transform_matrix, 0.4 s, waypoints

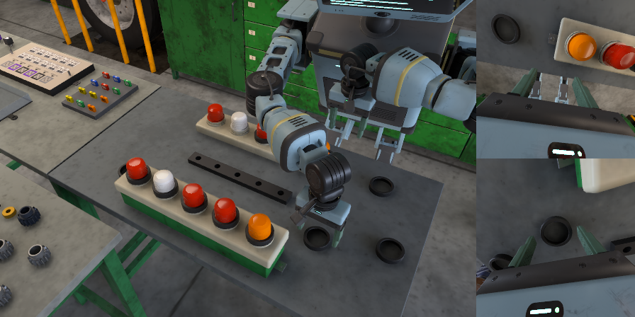R 602 33 34, 0 0 -100, -12 -99 0, 81. L 302 -1 123, 1 0 -100, -9 -100 0, 70. Base. Camera 1153 146 816, -62 -36 -70, -47 88 -4
right matrix: 0.993 -0.119 0.004 0.602 -0.119 -0.993 0.004 0.033 0.003 -0.004 -1.000 0.034; gripper: 0.081
left matrix: 0.996 -0.091 0.008 0.302 -0.091 -0.996 0.000 -0.001 0.008 -0.001 -1.000 0.123; gripper: 0.070
base: 0.000 0.000 0.000

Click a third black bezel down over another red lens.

right matrix: 0.992 -0.128 -0.004 0.601 -0.128 -0.992 0.001 0.032 -0.004 -0.001 -1.000 0.016
